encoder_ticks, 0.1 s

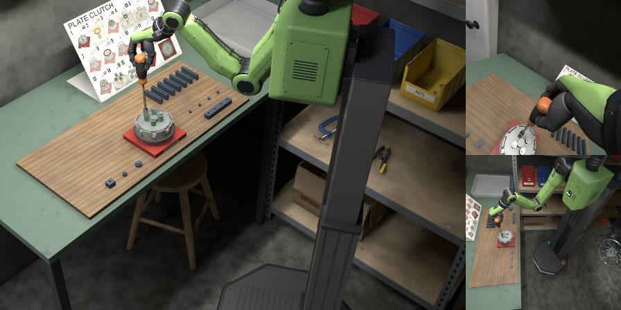R joints 21 8 115 -100 25, 549 -203 1162, 6 13 -99, 92 -38 0, 22, tips 15 28 124, 24 67 125, 6 64 124, -10 43 56. Torso joints 928. Base. Camera -8 1325 2317, 12 -72 -69, -98 -20 4
2290,2134,3361,914,2331,22,15,28,124,24,67,125,6,64,124,-10,43,56,928,0,0,2048

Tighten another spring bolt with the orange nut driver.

2271,2143,3377,934,2445,7,19,51,116,22,56,122,6,54,121,-10,43,56,928,0,0,2048
